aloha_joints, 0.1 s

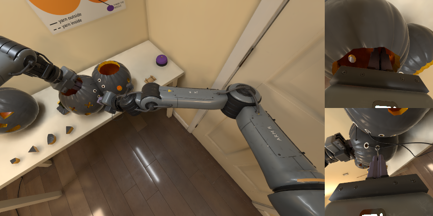R joints 75 15 -87 94 -25 -28 -12, 569 184 140, 52 71 -47, -13 -48 -87, 2. L joints 108 31 -125 59 -57 41 -18, 665 266 129, 10 -36 -93, 55 -76 35, 8. Torso joints 438. Base. Camera 222 -15 631, 45 -11 -89, -24 -97 0
[1.881, 0.533, -2.173, 1.026, -0.988, 0.717, -0.314, 0.08, 1.317, 0.267, -1.519, 1.635, -0.428, -0.487, -0.210, 0.02, 0.438, 0.000, 0.000, 0.000]

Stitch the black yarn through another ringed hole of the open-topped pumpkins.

[1.898, 0.522, -2.192, 1.001, -0.999, 0.720, -0.325, 0.09, 1.318, 0.284, -1.513, 1.673, -0.442, -0.504, -0.198, 0.00, 0.438, 0.000, 0.000, 0.000]
